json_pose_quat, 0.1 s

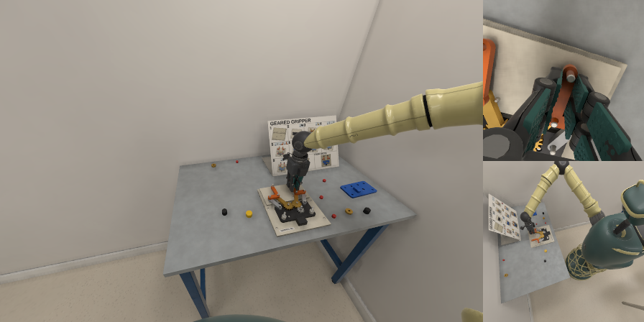R 713 -220 47, 0 0 -100, 26 -97 0, 15. Base. Camera 139 3 576, 82 3 -57, 4 -100 0
{"arm": {"position": [0.713, -0.220, 0.047], "rotation": [0.001, 0.991, 0.130, -0.001], "gripper": 0.015}, "base": [0.000, 0.000, 0.000]}

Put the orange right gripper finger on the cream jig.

{"arm": {"position": [0.712, -0.220, 0.047], "rotation": [0.000, 0.991, 0.130, -0.002], "gripper": 0.036}}
